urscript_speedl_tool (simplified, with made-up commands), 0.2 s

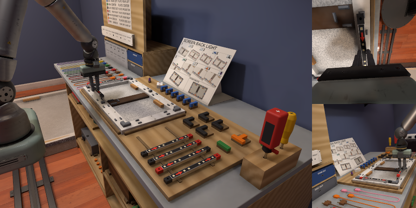R -307 422 1049, 0 100 0, -84 0 -55, 15. Camera 502, 0 44 90, 100 0 0

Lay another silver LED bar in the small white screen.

speedl(in_tool([-0.025, 0.005, 0.040, 0.00, 0.00, 0.06]), a=5)
rq_move(255)
